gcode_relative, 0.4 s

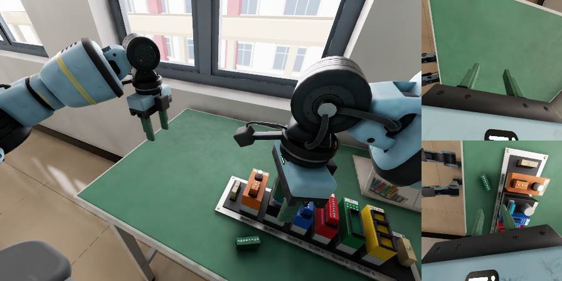R 448 1 151, -1 1 -100, 94 35 -1, 37. L 550 359 147, 0 0 -100, 100 -1 0, 53. Base. Camera 219 37 439, 73 34 -60, 42 -91 0

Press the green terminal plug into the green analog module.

T1 G91 G1 X-27.1 Y40.3 Z-29.5 A-0.4 B0.0 C8.0 S36.8
